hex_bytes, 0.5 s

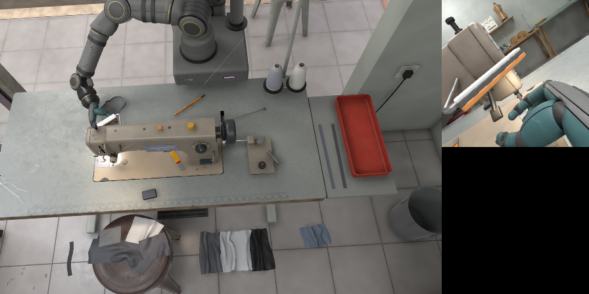R -427 1107 612, 91 20 -37, -40 10 -91, 12, tips 13 20 105, 14 53 105, 6 36 62. Base. Camera 1942, -2 91 42, 100 2 0

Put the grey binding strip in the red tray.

6897096006794877FFD018008008007F784A80C800800800800800800
